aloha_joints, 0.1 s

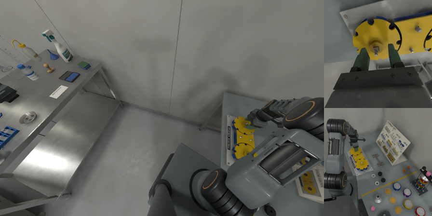R joints 14 41 96 1 43 61, 536 -114 952, 0 1 -100, -97 -26 0, 49. Torso joints 588. Base. Camera -3 204 1600, 43 28 -86, 55 -84 0
[0.239, 0.723, 1.671, 0.012, 0.748, 1.062, 0.52, 0.588, 0.000, 0.000, 0.000]

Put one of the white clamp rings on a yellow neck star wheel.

[0.290, 0.621, 1.784, 0.012, 0.740, 1.012, 0.56, 0.588, 0.000, 0.000, 0.000]
